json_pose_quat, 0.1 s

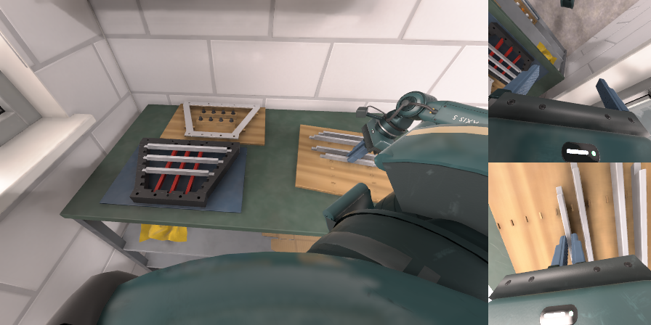R 248 -584 32, 26 21 -94, 66 -76 1, 9. L 398 213 311, 0 0 -100, 0 100 0, 110. Base. Head -35 47. Camera 95 -46 471, 56 -39 -73, -57 -82 0
{"right": {"position": [0.248, -0.584, 0.032], "rotation": [0.056, -0.923, -0.345, -0.163], "gripper": 0.009}, "left": {"position": [0.398, 0.213, 0.311], "rotation": [0.000, 0.000, -1.000, 0.000], "gripper": 0.110}, "base": [0.000, 0.000, 0.000], "head": [-0.612, 0.820]}

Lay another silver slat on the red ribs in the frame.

{"right": {"position": [0.248, -0.584, 0.040], "rotation": [0.055, -0.923, -0.345, -0.163], "gripper": 0.000}}
